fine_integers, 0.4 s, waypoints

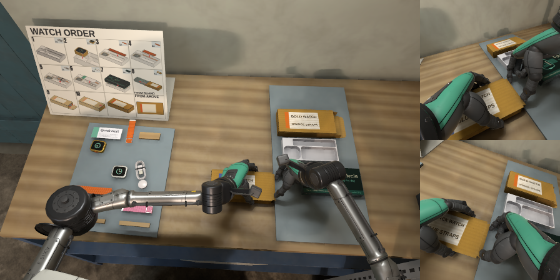R 505 -320 37, -29 37 -88, 93 -9 -35, 34, tips 16 13 125, 15 80 125, 6 44 74, -10 40 66, -21 39 59. L 506 -246 28, -3 -48 -88, -100 8 0, 84, tips 15 7 124, 21 -93 126, 4 -92 126, -12 -91 122, -28 -98 106. Base. Camera 186 -154 907, 47 4 -88, 6 -100 -2
50476,-31995,3700,-20182,-17142,-237,3384,1571,1286,12474,1531,7988,12521,636,4352,7441,-961,4028,6608,-2095,3947,5914,50555,-24634,2822,18584,-20073,4793,8437,1505,664,12365,2143,-9299,12572,434,-9247,12569,-1230,-9138,12203,-2811,-9835,10559,0,0,0

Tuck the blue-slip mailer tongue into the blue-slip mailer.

50527,-31795,3651,-19839,-17553,-185,3325,1498,1373,12474,1501,8085,12517,637,4354,7452,-964,4030,6623,-2070,3950,5916,50508,-24671,2557,18531,-19997,4712,6960,1505,-3237,12466,2043,-6999,12572,446,-8091,12442,-1215,-8475,12189,-2916,-9576,10687,-3,-7,-2
